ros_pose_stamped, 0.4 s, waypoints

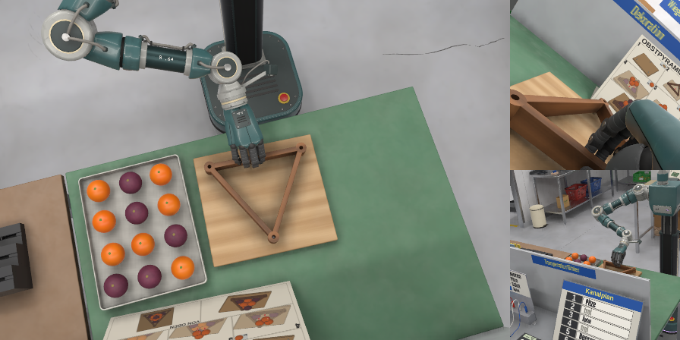R 522 -113 53, 45 3 -89, 89 6 45, 9, tips 16 35 124, 21 59 126, 4 58 125, -13 57 122, -28 55 110. Base. Camera 813 -194 1100, -24 6 -97, 25 97 0
pose: {position: {x: 0.5221, y: -0.1128, z: 0.0527}, orientation: {x: 0.663, y: 0.712, z: 0.168, w: 0.157}}
gripper: {position: 0.0087}
thumb: {thumb_x: 0.0156, thumb_y: 0.0346, thumb_z: 0.1239}
index: {index_x: 0.0211, index_y: 0.0586, index_z: 0.1257}
middle: {middle_x: 0.0045, middle_y: 0.0580, middle_z: 0.1253}
ring: {ring_x: -0.0129, ring_y: 0.0571, ring_z: 0.1216}
little: {little_x: -0.0279, little_y: 0.0551, little_z: 0.1096}
base: {forward: 0.0000, left: 0.0000, turn_left: 0.000}

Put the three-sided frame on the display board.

pose: {position: {x: 0.5224, y: -0.1132, z: 0.0441}, orientation: {x: 0.663, y: 0.712, z: 0.170, w: 0.156}}
gripper: {position: 0.0000}
thumb: {thumb_x: 0.0141, thumb_y: 0.0498, thumb_z: 0.1188}
index: {index_x: 0.0204, index_y: 0.0480, index_z: 0.1218}
middle: {middle_x: 0.0040, middle_y: 0.0542, middle_z: 0.1233}
ring: {ring_x: -0.0124, ring_y: 0.0535, ring_z: 0.1201}
base: {forward: 0.0000, left: 0.0001, turn_left: 0.000}
